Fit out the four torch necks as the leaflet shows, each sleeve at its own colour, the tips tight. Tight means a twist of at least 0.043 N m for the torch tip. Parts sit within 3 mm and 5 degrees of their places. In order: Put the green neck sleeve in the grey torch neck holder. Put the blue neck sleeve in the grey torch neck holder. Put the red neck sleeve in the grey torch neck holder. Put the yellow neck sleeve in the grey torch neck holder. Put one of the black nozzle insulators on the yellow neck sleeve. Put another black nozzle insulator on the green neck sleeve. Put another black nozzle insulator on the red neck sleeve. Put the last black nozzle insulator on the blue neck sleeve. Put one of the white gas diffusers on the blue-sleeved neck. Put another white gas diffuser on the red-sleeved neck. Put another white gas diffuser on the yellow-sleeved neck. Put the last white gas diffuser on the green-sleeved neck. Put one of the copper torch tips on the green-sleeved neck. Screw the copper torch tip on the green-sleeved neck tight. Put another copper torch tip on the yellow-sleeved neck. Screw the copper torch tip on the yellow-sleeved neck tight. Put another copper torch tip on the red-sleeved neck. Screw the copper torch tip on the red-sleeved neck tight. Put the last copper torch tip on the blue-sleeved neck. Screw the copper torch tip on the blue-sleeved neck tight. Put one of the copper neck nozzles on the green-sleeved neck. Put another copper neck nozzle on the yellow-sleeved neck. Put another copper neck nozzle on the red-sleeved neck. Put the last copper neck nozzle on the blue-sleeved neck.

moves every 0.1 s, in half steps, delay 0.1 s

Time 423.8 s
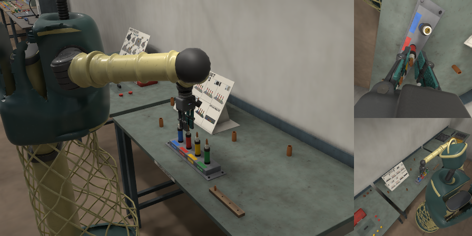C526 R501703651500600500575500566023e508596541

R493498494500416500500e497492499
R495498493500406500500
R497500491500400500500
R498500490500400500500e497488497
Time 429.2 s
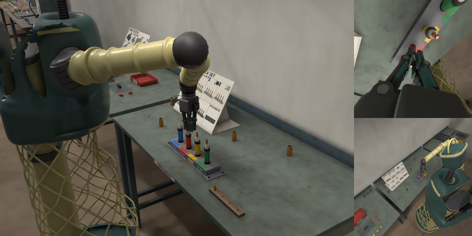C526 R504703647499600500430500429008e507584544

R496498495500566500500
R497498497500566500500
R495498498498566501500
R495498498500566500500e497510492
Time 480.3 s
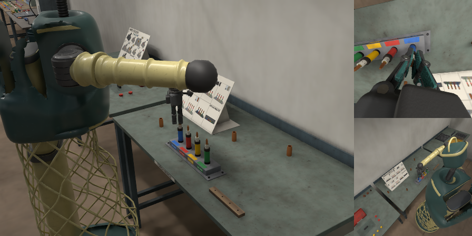C526 R490703666500600500497500600008e515610554

R500502504500538500500e501516502
R500502504500536500500
R500502504500536500500
R500502504500536500500
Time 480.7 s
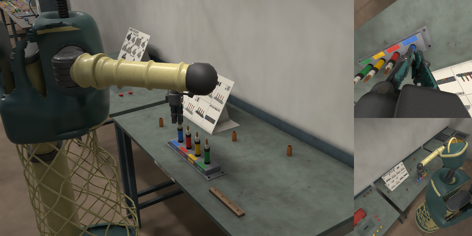C526 R490703667500600500525500597008e515612554

R500502504500536500500
R501502504500536500500
R501502504500536500500e499516498
R501502504500536500500
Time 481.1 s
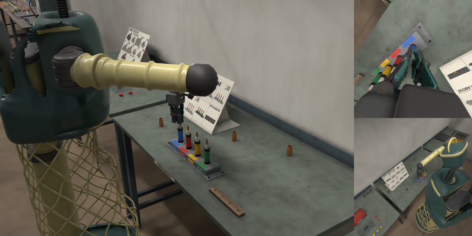C526 R491703668500600500551500586008e515613554

R501502504500536500500
R501502504500536500500
R501502502500530500500
R501502502500520500500
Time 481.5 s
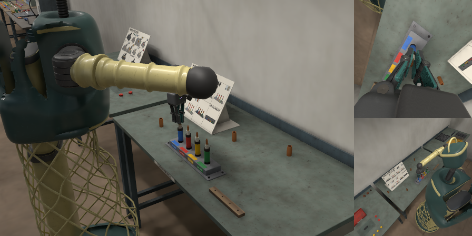C526 R491703668500600500572500569008e515616554

R501502502501510502500
hold
R498502501500500500500
hold
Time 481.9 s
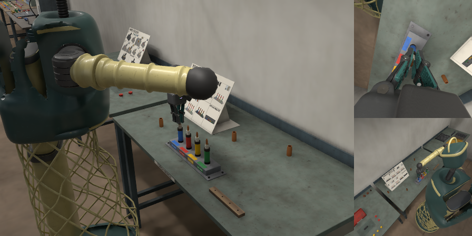C526 R491703668500600500577500564008e515616554

R500500500
hold
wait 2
R500500500500500500515
R500500500500500500513
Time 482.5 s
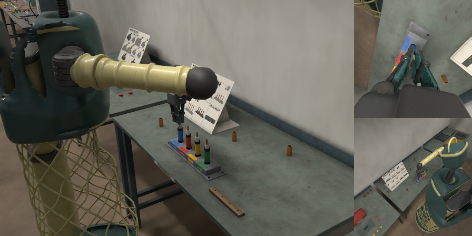C526 R491703668500600500577500564008e515616554

hold
hold
hold
R498500501500488500500
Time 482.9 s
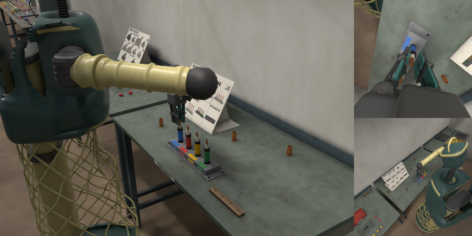C526 R491703668500600500577500564022e515616554

R496500500500470500500
R495500498500450500500
R497500497500434500500e500488500
R495500493500418500500
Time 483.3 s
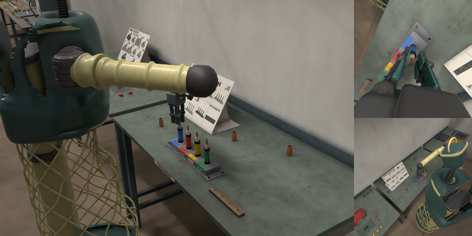C526 R491703668500600500555500583022e515614554

R497500491500406500500
R497500491500400500500e499480496
R499498492500400500500
R503498490500400500500e499480496
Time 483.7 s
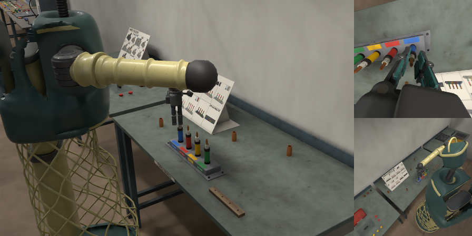C526 R490703666500600500486500599022e515610554

R505498492500400500500
R504502494500402500500e497482499
R507502495500404500500
R509498495500404500500
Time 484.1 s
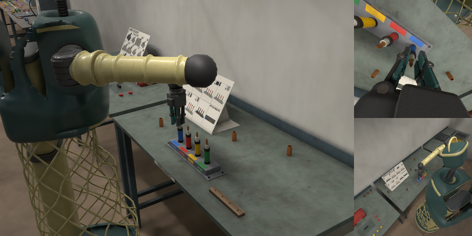C526 R491704664500600500422500562022e514605554

R509496497500404500500e499478503
R508500499498404501500
R509500501498404501500e500484506
R510500503500404500500
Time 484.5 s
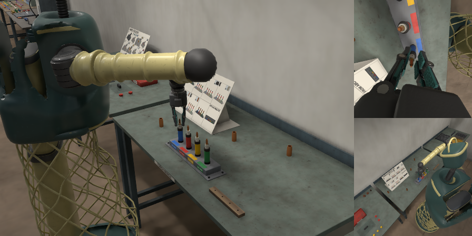C526 R493703663500600500400500493022e514600554

R508498504500402500500
R507496506500402500500e504482511
R505500509500402500500
R505502509500400500500e503486514
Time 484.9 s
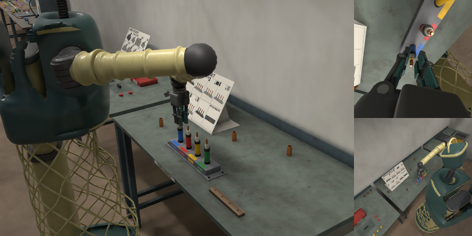C526 R495703664500600500432500427022e515597556

R505500509500400500500
R503498509500400500500e504486516
R500498511500400500500
R497500510500400500500e504488518
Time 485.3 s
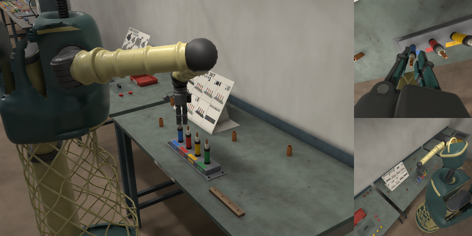C526 R496703666500600500502500400022e515593559

R495500510500400500500
R495500508500400500500e503488518
R494500507500404500503
R494500507500414500500e502490512
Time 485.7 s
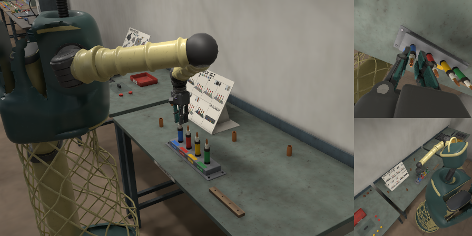C526 R495703668500600500571500430022e516590563

R495498504500432500496
R494500502500454500500
R496500501500472500495
R498500501500482500500
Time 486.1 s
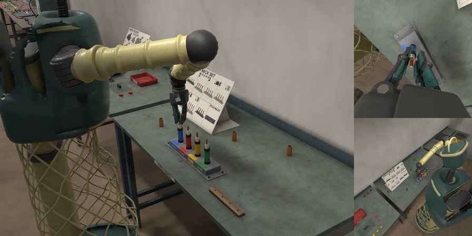C526 R494703669500600500595500469015e516588566

R499498503500490500485
R499498503500496500500
hold
hold
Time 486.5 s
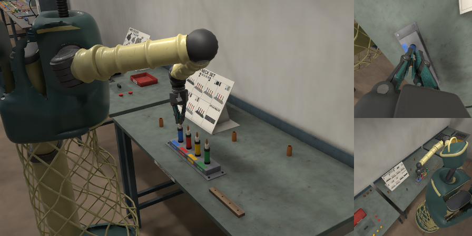C526 R494703669500600500597500475008e516587566

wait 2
R500498500500510500500e500508494
R502498499500520500500
R502498499500530500500
R504498499500540500500
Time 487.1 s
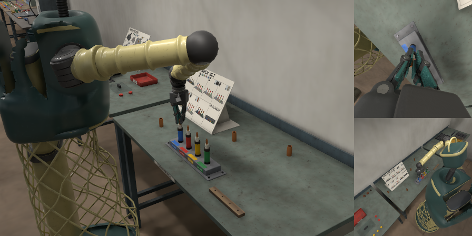C526 R494703669500600500594500465008e516589565

R504498499500552500500
R504498499500560500500e499510492
R503498497500562500500
R503498497500562500500
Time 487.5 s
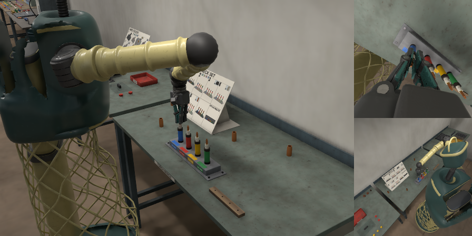C526 R495703668500600500572500431008e516590564

R503498497500562500500
R502498495500562500500e498512488
R502498495498562501500
R502500495498562501500
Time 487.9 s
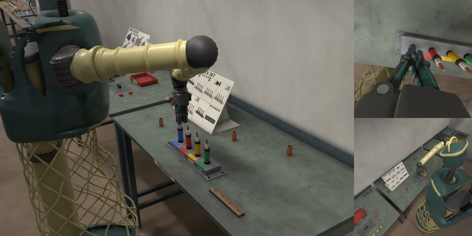C526 R495703667500600500531500405009e516592561

R500500496500562500500e496510489
R500500494499562498500
R500498494499562498500
R498500494500562500500e498512488
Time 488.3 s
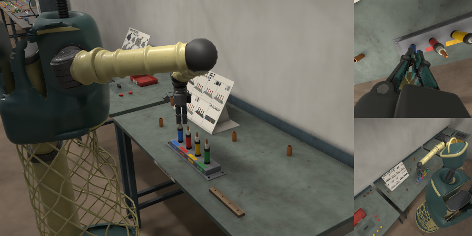C526 R496703666500600500484500401008e515594559

R498500494500562500500
R498500494500562500500
R496500495500562500500e498512490
R497500497500562500500
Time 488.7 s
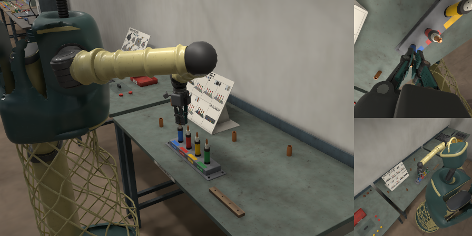C526 R495703664500600500440500420008e515595557

R497500497500562500500
R495500498500564500500
R495500498500564500500e497514491
R495500498500562500500
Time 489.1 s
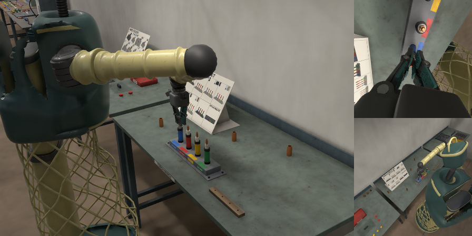C526 R494703664500600500409500458008e515598555

R495500498500562500500
R494500500498562501500e500514496
R494500500498562501500
R494500500500562500500
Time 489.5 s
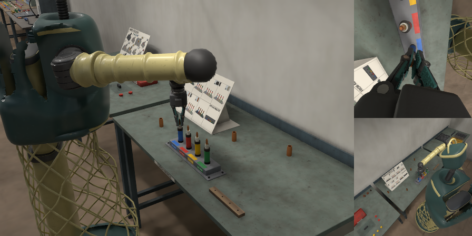C526 R493703663500600500400500504008e514601554

R494500502500562500500
R494500502500562500500e500516496
R494500502500562500500
R495500504500562500500
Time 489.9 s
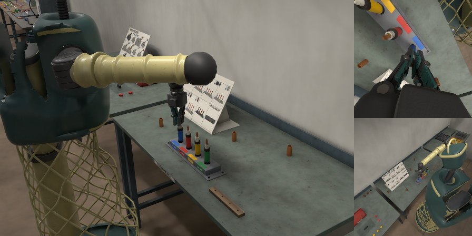C526 R491703664500600500413500550008e514603554

R495500504500564500500e501516497
R496500506500564500500
R496500506500562500500
R498500505500562500500
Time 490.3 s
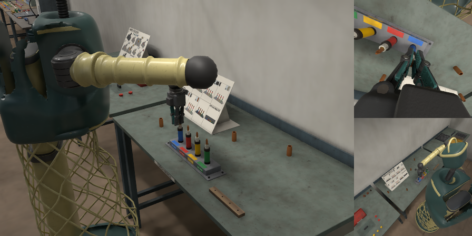C526 R490703665500600500447500585008e515606554

R498500505500562500500
R498500505500562500500
R498500505500562500500
R498500507500562500500
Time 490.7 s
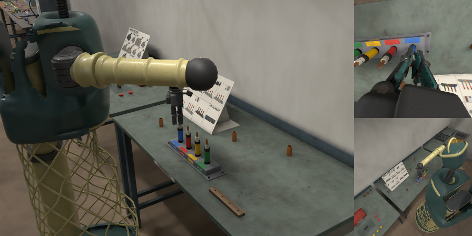C526 R490703666500600500493500600008e515608554

R500500506500562500500
R500500506500562500500
R502500506500562500500
R502500506500562500500
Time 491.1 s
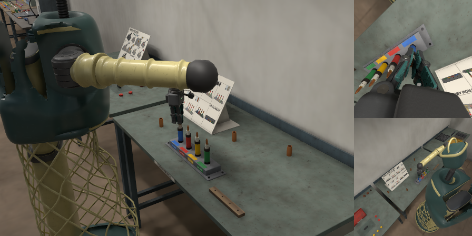C526 R490703667500600500540500592008e515610555

R502500506500554500500
R503500503500544500500
R501500504500534500500
R501500502499524498500
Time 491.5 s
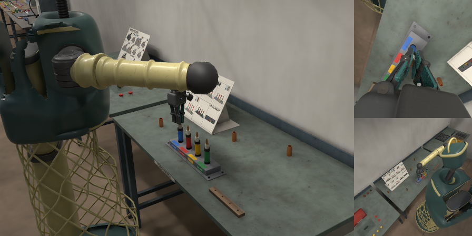C526 R491703668500600500571500570008e515612555

R501498502500512500500
R501498502500504500500
Re496534489
hold
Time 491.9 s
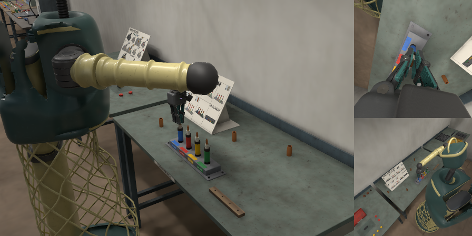C526 R491703669500600500577500564009e515612556

hold
R500500500500500500515
R500500500500500500513
hold
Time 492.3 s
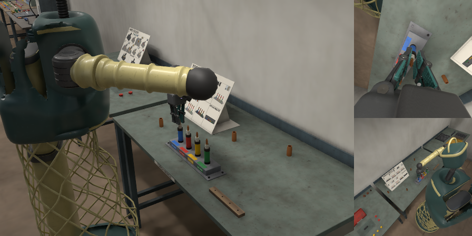C526 R491703668500600500577500564025e515616554

hold
R498498501500496500500
R498498501500484500500
R497500499500468500500
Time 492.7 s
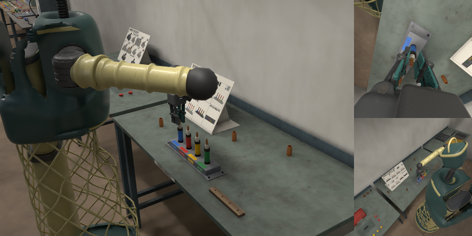C526 R491703668500600500575500566022e515616554

R497500497500446500500
R496500495500430500500
R495500493500416500500e499484498
R495498493500404500500
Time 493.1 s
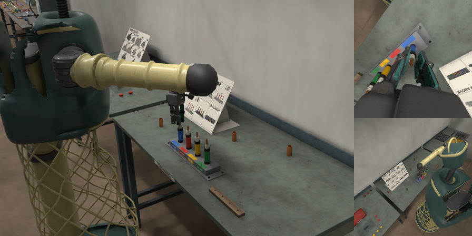C526 R490703667500600500539500592022e515613554

R498498490500400500500
R500500489500400500500e498480494
R503500490500400500500
R504500492500400500500e499480496
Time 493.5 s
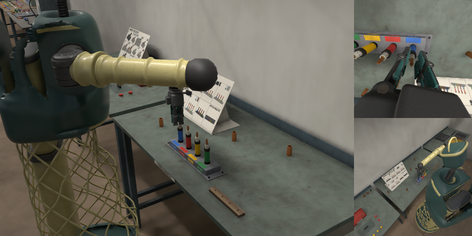C526 R490703665500600500464500593022e515608554

R506498493500402500500
R506498493500404500500e497480499
R508500497500404500500
R508500497500404500500e499484503
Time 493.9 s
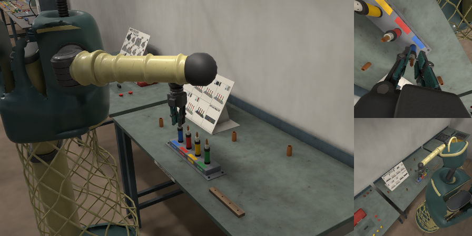C526 R491703664500600500410500543022e514604553

R510498498500404500500
R509500501500404500500e500482506
R508498504498404501500
R508498505498404501500e502484512
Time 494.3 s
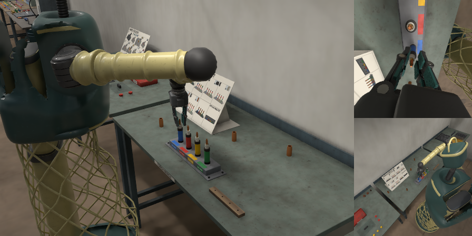C526 R493703663500600500404500471022e514600554

R509500507500402500500
R507500506500400500500
R507498508500400500500e503484514
R503500509500400500500
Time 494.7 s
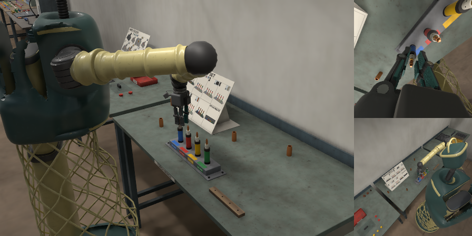C526 R495703665500600500451500413022e515595557

R500500511500400500500
R500500511500400500500e504488518
R497500510500400500500
R495500508500400500500e504488516
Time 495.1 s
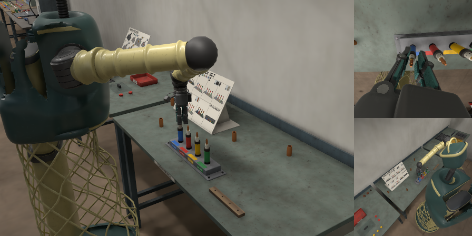C526 R496703667500600500525500403022e516592561

R495500508500400500503
R495500508500406500500e503490514
R494500507500416500494
R495500504500436500500
